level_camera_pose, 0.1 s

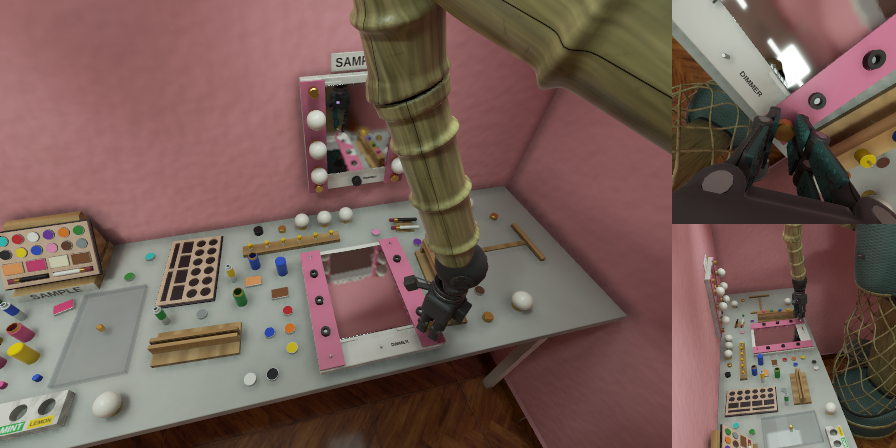R 217 664 326, 1 100 0, 68 -1 74, 21. Camera 1541, 0 72 70, 100 0 0
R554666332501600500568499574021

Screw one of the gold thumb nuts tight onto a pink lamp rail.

R554667331501600501568499573000
